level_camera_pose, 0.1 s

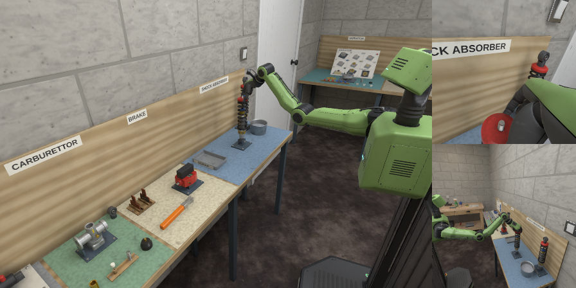R 139 462 1372, -41 91 -3, -9 0 100, 35, tips 15 11 125, 15 78 125, 6 45 63, -10 43 56. Base. Camera 768, -2 48 88, 100 3 0
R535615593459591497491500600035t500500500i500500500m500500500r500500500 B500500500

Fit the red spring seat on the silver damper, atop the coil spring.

R535615593459591497491500600037t500498500i501501500
